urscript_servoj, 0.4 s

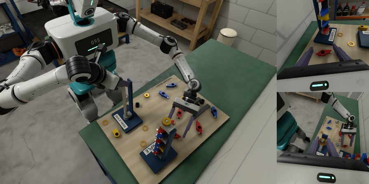R joints 99 42 -73 97 -52 80 -41, 420 -39 329, -14 65 -75, 98 21 0, 34. L joints 72 30 -84 51 -45 50 -76, 665 92 64, 28 -77 -57, -94 -34 0, 88. Torso joints 381. Base. Camera 832 -311 835, -49 43 -76, 66 76 1
servoj([1.7282, 0.7256, -1.2823, 1.6871, -0.9096, 1.3948, -0.7159]) # right
rq_move(188) # right
servoj([1.2529, 0.5252, -1.4709, 0.8918, -0.7941, 0.8644, -1.3230]) # left
rq_move(80) # left
set_torso([0.381])
set_base([0.000, 0.000, 0.0000])

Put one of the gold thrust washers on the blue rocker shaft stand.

servoj([1.6233, 0.7763, -1.3611, 1.7762, -0.9784, 1.2704, -0.7818]) # right
rq_move(207) # right
servoj([1.2603, 0.5297, -1.4731, 0.9004, -0.7958, 0.8650, -1.3134]) # left
set_torso([0.377])
set_base([0.000, 0.000, -0.0002])
